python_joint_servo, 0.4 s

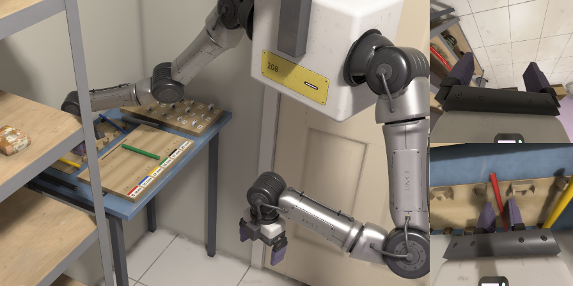R joints 10 35 30 47 24 -77 20, 326 -690 818, -1 0 -100, 90 43 -1, 28. L joints 18 33 -64 124 31 -100 71, 275 110 932, 0 0 -100, 0 100 0, 94. Torso joints 525. Base. Camera 1010 742 1903, -55 -61 -57, -75 66 2
right.servo_j([0.170, 0.610, 0.519, 0.829, 0.425, -1.339, 0.341])
right.gripper.move(0.028)
left.servo_j([0.310, 0.569, -1.118, 2.171, 0.532, -1.754, 1.239])
left.gripper.move(0.094)
torso.move(0.525)
base.move(0.000, 0.000, 0.000)

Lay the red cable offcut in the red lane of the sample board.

right.gripper.move(0.000)
